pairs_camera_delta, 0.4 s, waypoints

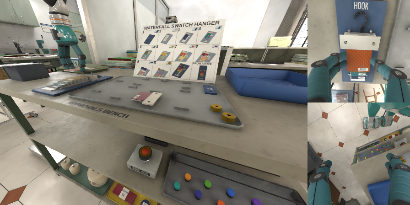R 308 -56 -150, 0 90 45, -74 -30 60, 126, tips 0 -75 146, 12 74 147, -12 74 147. L -336 -149 443, 0 89 45, 93 17 -33, 53, tips 0 35 145, 12 -34 146, -12 -34 147. Base. Camera 138, 0 -89 -45

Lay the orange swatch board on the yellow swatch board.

R: position x=+0 y=+0 z=+0 index index_x=+0 index_y=+0 index_z=+0 | L: position x=+1 y=+8 z=+7 rotation rx=+0.1 ry=+0.0 rz=+0.0 grip=-15 thumb thumb_x=+0 thumb_y=-18 thumb_z=-4 index index_x=+0 index_y=+13 index_z=-3 middle middle_x=+0 middle_y=+14 middle_z=-3
